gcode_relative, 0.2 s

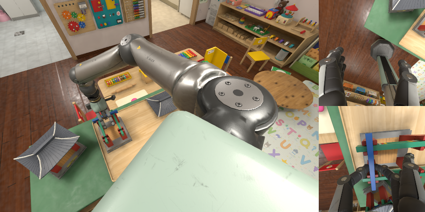R 615 -237 142, -5 2 -100, -91 41 5, 5, tips 0 -13 144, 23 83 143, 0 10 146, -23 77 145. L 404 270 443, 0 0 -100, 0 -100 0, 126, tips 0 76 145, 23 -74 147, 0 -74 147, -23 -74 147. Base. Head -55 53. Camera 98 -60 833, 34 -49 -80, -82 -57 0

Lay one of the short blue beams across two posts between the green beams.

T1 G91 G1 X-0.2 Y0.7 Z-4.6 A0.0 B0.0 C0.0 S0.0
